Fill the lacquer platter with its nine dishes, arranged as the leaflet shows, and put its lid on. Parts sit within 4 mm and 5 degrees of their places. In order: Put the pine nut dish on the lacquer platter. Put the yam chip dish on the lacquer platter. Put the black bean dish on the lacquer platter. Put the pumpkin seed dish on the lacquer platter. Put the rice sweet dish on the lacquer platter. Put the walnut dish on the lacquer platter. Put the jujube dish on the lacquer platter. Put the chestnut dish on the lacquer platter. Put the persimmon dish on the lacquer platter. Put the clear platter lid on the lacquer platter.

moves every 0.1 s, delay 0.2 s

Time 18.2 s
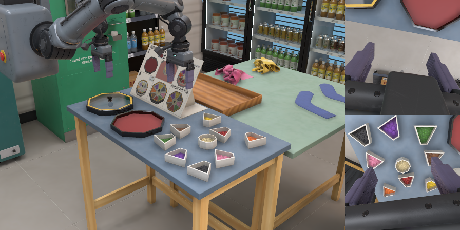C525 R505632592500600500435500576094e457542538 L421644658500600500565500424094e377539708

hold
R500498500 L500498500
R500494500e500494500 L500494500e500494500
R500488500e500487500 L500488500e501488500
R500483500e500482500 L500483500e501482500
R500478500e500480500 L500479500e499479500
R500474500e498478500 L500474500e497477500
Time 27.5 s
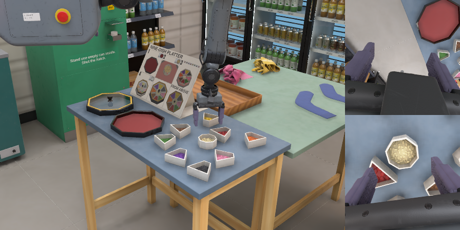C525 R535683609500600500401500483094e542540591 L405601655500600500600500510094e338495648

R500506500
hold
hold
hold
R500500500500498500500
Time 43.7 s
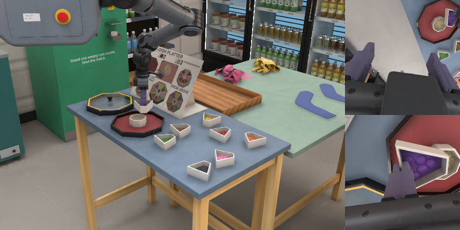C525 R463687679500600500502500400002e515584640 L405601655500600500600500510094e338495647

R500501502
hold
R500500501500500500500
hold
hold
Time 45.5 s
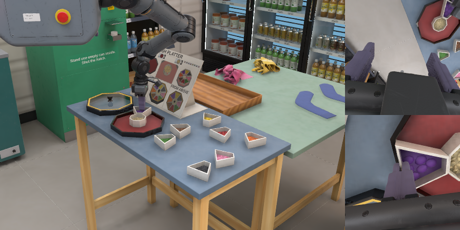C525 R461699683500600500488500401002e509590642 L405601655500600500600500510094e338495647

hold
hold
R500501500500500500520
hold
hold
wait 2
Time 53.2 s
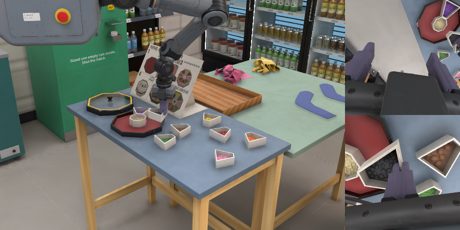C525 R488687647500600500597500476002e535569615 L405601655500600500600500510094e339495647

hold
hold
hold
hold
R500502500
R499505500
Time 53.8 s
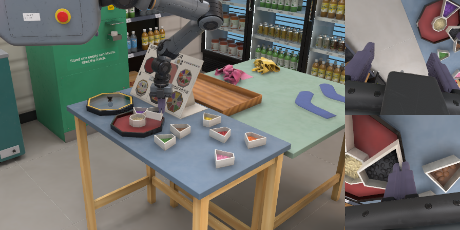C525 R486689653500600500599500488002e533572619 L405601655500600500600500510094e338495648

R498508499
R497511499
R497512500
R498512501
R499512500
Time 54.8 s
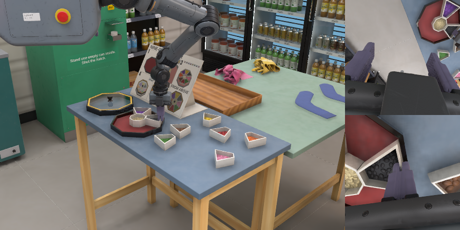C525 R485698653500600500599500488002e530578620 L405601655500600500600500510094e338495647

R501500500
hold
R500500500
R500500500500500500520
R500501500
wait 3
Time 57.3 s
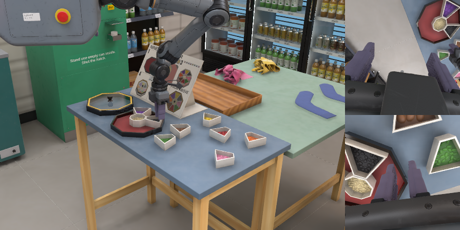C525 R485686633500600500536500407022e538566609 L405601655500600500600500510094e338495648

R499500475500538501500
R500500476500538501500
R500501476499537500500
R499501475499537500500
R499502476500536500500
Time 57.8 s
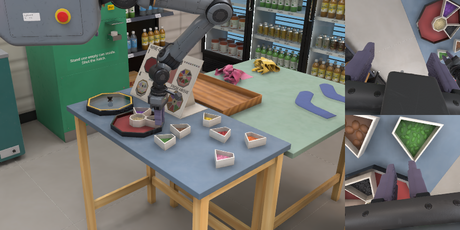C525 R485686619500600501464501407022e539563605 L405601655500600500600500510094e338495648

R500504480500530500500
R500506486500523500500
R500505492500514500500
hold
R500501500500501500500
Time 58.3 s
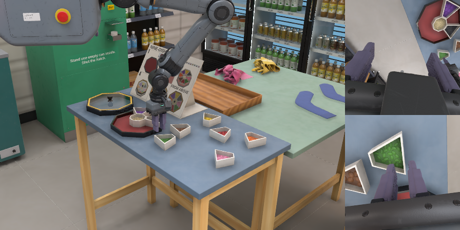C525 R484688608500600500417500445022e540563602 L405601655500600500600500510094e338495648

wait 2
R500500500
hold
R500502500
R500506500
R500513500
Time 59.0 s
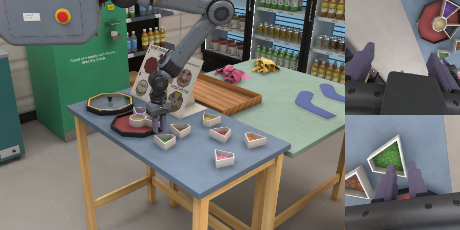C525 R484689607500600500414500449022e540564602 L405601655500600500600500510094e338495648

R500519500e496515503
R501522500e495516505
R501521500501499501478
R500515500
R500508499500500500500
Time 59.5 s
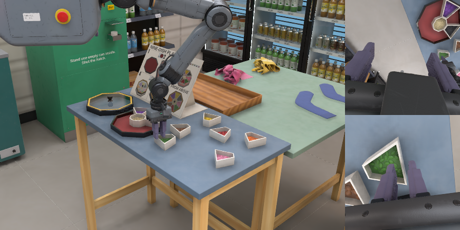C525 R485697607500600500414500449022e538569603 L405601655500600500600500510094e338495647

hold
hold
hold
hold
R500497500
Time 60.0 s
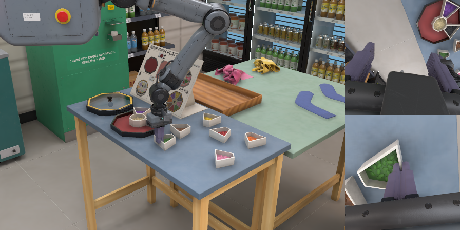C525 R485701607500600500414500448003e537573603 L405601655500600500600500510094e338495648

R500492500
R500482501
R498473502500498500500
R492471507500492500500
R482475512500485500500
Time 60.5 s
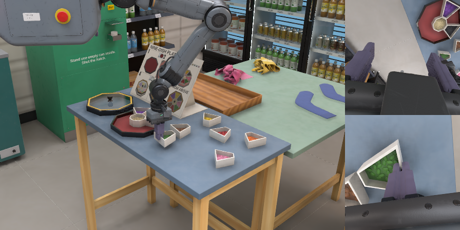C525 R484695607500600500415500448002e538569603 L405601655500600500600500510094e338495648

R470485520500475500500
R461494527500467500500
R457499531500464499500
R457501531500463499500
R464503526500468500500e474535529
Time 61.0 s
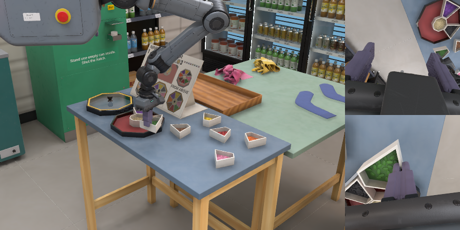C525 R470686617499600500445500416002e537571607 L405601655500600500600500510094e339495648

R472505520500476500500e478525526
R484504512500486499500
R493502504500494500500
hold
hold
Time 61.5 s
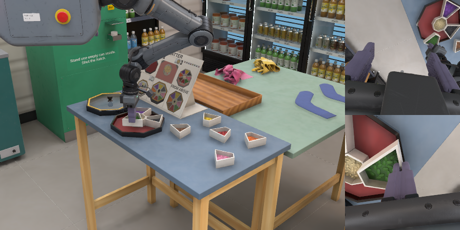C525 R454688628500600500488500401002e525588620 L405601655500600500600500510094e338495647

R499500500
hold
R500500500
R501501500
R500502500
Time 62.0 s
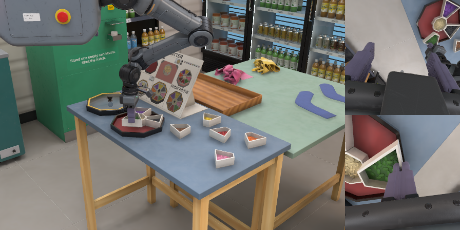C525 R454688628500600500488500401002e525588621 L405601655500600500600500510094e338495647

R500505502
R500508503
R501510503
R501512503
R500513503
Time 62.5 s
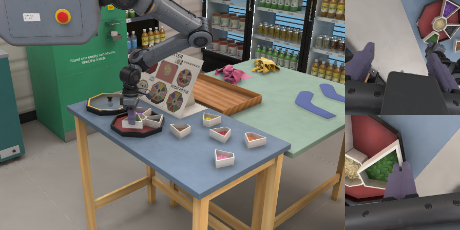C525 R454692629500600500488500401002e524589620 L405601655500600500600500510094e338495647

R499512501
R500510500
R501509500
R500506499
R500503500
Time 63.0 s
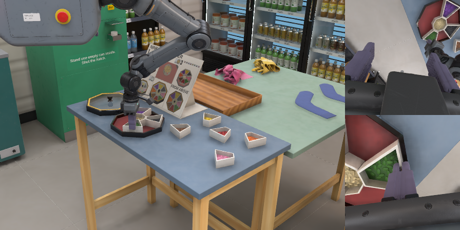C525 R455698630500600500488500401002e523592620 L405601655500600500600500510094e338495647

R500501500
hold
hold
R500500500500500500520
R500501500
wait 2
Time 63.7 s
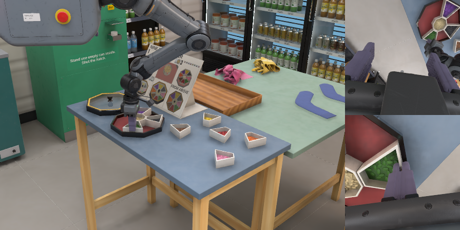C525 R454699629499600500488500401002e522592620 L405601655500600500600500510094e338495647

hold
R500499500
R500496500
R501491500
R504483498500501499500
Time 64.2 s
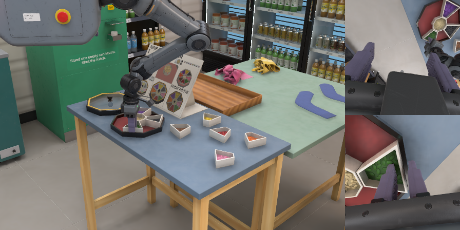C525 R454699629499600500488500401022e522592620 L405601655500600500600500510094e338495647

R508476495500504499500
R520475487500510500500
R534480478500517500500
R544489471500522500500
R548496468500524501500
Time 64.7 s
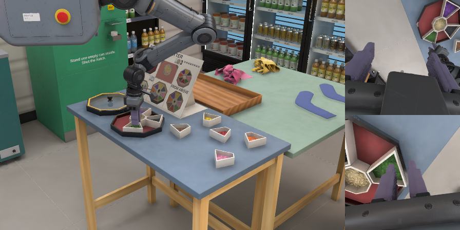C525 R461688625500600500477500403022e528585617 L405601655500600500600500510094e338495647

R551499467500525501500
R552500468500525500500
R551500468500525500500
R551500467500525500500
R551500467501525500500
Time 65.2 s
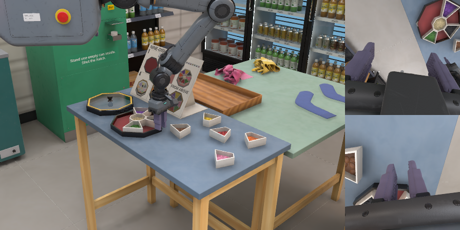C525 R491686606500600500432500427022e541556601 L405601655500600500600500510094e338495647

R551500468501525500500
R551500468500525500500
R551500467500526500500
R550501467500525501500
R549502468500524501500
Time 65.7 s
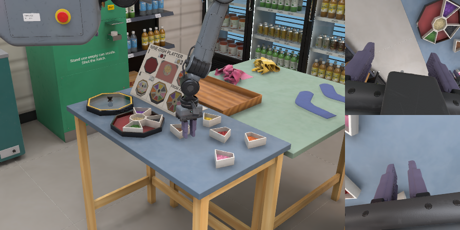C525 R517686590500600500407500463022e542546599 L405601655500600500600500510094e338495647

R542504474500520500500
R531506480500515499500
R517505488500509500500
R507503495500504500500
R503502499
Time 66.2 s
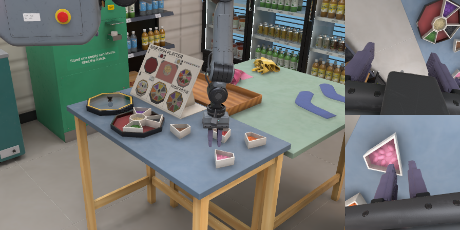C525 R539688575500600500400500501022e542546598 L405601655500600500600500510094e338495647

hold
hold
hold
R499502500
R500505501
R500513501
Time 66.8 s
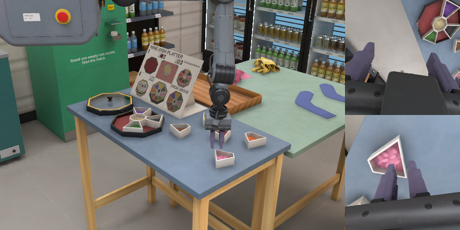C525 R541689575500600500400500503022e542547597 L405601655500600500600500510094e338495647

R500520501
R499522500
R500521500500500500478
R500515500
R500508500
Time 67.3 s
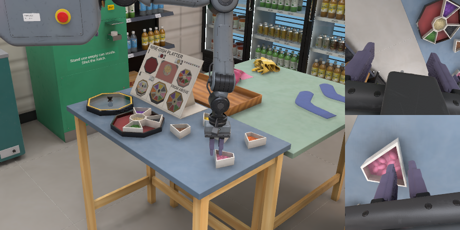C525 R540698575500600500400500502022e541555597 L405601655500600500600500510094e338495647

hold
hold
hold
R500497500
R500492500
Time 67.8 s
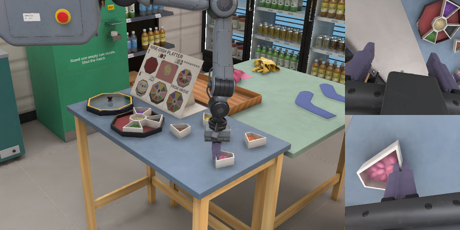C525 R540701575500600500400500503003e541559596 L405601655500600500600500510094e338495647

R501483500
R499475501500499500500
R495472505500494500500
R488474511500488500500
R478483521500478500500
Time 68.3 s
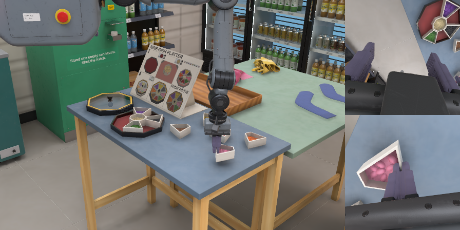C525 R540693575500600500400500500002e542552597 L405601655500600500600500510094e338495647

R470492528500470500500
R464498532500466500500
R463499533500464500500
R463500534500463500500
R463500534500463500500
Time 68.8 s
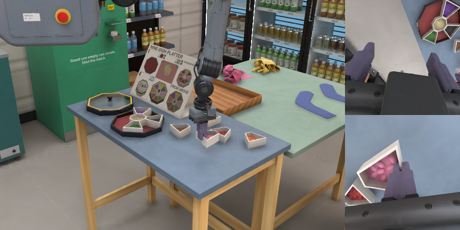C525 R523686591500600500416500445002e542543599 L405601655500600500600500510094e338495647

R463500534500463500500
R463500534500463500500
R463500534500463500500
R463500534500463500500
R464500534500463500500
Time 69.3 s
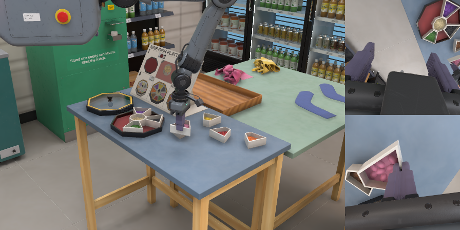C525 R504686608500600500467500406002e542548600 L405601655500600500600500510094e338495647

R463500534500463500500
R463501533500463500500e491532518
R465502532500465500500
R471503528501471500500
R479505519500479500500
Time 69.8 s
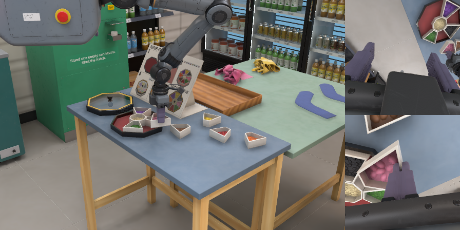C525 R482687628500600500543500410002e537567609 L405601655500600500600500510094e339495647

R488505511500488500500
R495503505501495500500
R499501501
R500500499500500500500
hold
